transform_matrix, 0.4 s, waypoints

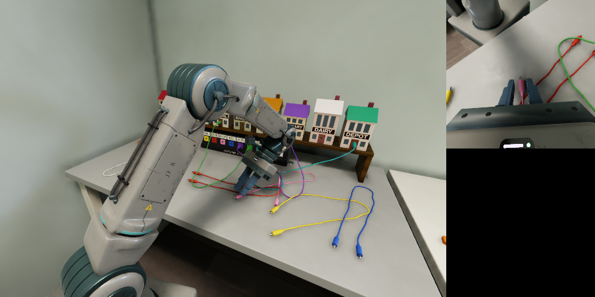R 416 -200 34, -41 49 -77, 77 64 -1, 24. Base. Camera -112 -253 430, 88 19 -43, 21 -98 1
matrix: -0.488 0.769 -0.413 0.416 0.592 0.639 0.491 -0.200 0.642 -0.005 -0.767 0.034; gripper: 0.024
base: 0.000 0.000 0.000

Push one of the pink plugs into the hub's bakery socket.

matrix: -0.495 0.765 -0.413 0.416 0.585 0.644 0.493 -0.202 0.643 0.003 -0.766 0.018
base: 0.000 0.000 -0.001
